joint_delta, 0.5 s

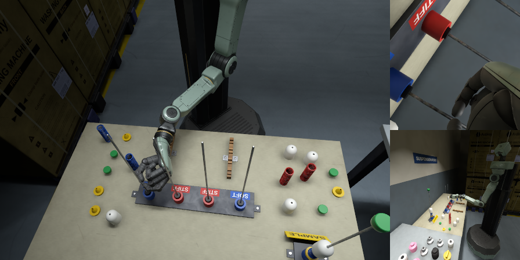R joints 75 8 88 68 -28 -154, 324 -640 130, 5 -99 -10, 100 5 1, 0, tips 23 43 128, 26 68 130, 8 54 77, -13 51 68. Torso joints 578. Base. Camera 712 -630 888, -48 28 -83, 60 79 -8

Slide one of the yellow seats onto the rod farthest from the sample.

R509447586390486631526t499482501i497519500m499499511r500497510 B500500500
